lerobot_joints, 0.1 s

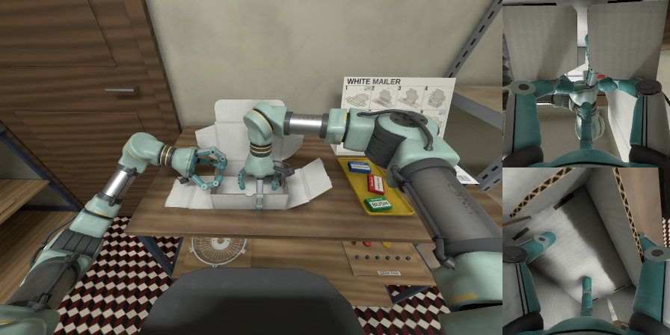R joints 95 13 -98 84 -110 104 98, 492 -19 21, -13 1 -99, -48 87 7, 104, tips 0 -58 146, 53 30 146, -51 32 146. L joints 45 33 -27 92 -97 92 37, 515 86 95, -1 -95 -31, 88 14 -46, 40, tips 0 28 132, 21 -16 132, -25 -15 133. Torso joints 250. Base. Head 1 42. Camera 104 2 474, 75 1 -66, 1 -100 0
{"right_j1.pos": 94.8, "right_j2.pos": 13.3, "right_j3.pos": -97.6, "right_j4.pos": 84.3, "right_j5.pos": -110.3, "right_j6.pos": 104.0, "right_j7.pos": 98.0, "right_grip.pos": 73, "right_thumb_x.pos": 0.0, "right_thumb_y.pos": -58.5, "right_thumb_z.pos": 146.3, "right_index_x.pos": 52.6, "right_index_y.pos": 30.3, "right_index_z.pos": 146.1, "right_middle_x.pos": -51.4, "right_middle_y.pos": 31.6, "right_middle_z.pos": 146.0, "left_j1.pos": 45.5, "left_j2.pos": 33.2, "left_j3.pos": -27.4, "left_j4.pos": 91.6, "left_j5.pos": -97.1, "left_j6.pos": 92.1, "left_j7.pos": 37.5, "left_grip.pos": 28, "left_thumb_x.pos": 0.0, "left_thumb_y.pos": 27.8, "left_thumb_z.pos": 132.3, "left_index_x.pos": 21.2, "left_index_y.pos": -16.1, "left_index_z.pos": 132.0, "left_middle_x.pos": -25.5, "left_middle_y.pos": -14.5, "left_middle_z.pos": 132.8, "t1.pos": 250.1, "forward.pos": 0.0, "left.pos": 0.0, "turn_left.pos": 0.0, "pan.pos": 0.6, "tilt.pos": 41.6}

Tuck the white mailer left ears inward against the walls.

{"right_j1.pos": 93.4, "right_j2.pos": 12.9, "right_j3.pos": -98.3, "right_j4.pos": 82.7, "right_j5.pos": -109.9, "right_j6.pos": 103.8, "right_j7.pos": 96.7, "right_grip.pos": 73, "right_thumb_x.pos": 0.0, "right_thumb_y.pos": -59.5, "right_thumb_z.pos": 146.3, "right_index_x.pos": 51.0, "right_index_y.pos": 30.0, "right_index_z.pos": 146.4, "right_middle_x.pos": -52.6, "right_middle_y.pos": 30.6, "right_middle_z.pos": 146.9, "left_j1.pos": 44.7, "left_j2.pos": 32.7, "left_j3.pos": -27.4, "left_j4.pos": 90.4, "left_j5.pos": -96.7, "left_j6.pos": 92.1, "left_j7.pos": 36.6, "left_grip.pos": 32, "left_thumb_x.pos": 0.0, "left_thumb_y.pos": 30.1, "left_thumb_z.pos": 133.0, "left_index_x.pos": 29.8, "left_index_y.pos": -13.6, "left_index_z.pos": 134.0, "left_middle_x.pos": -25.6, "left_middle_y.pos": -14.5, "left_middle_z.pos": 132.7, "t1.pos": 249.4, "forward.pos": 0.0, "left.pos": 0.1, "turn_left.pos": 0.0, "pan.pos": 0.6, "tilt.pos": 41.6}
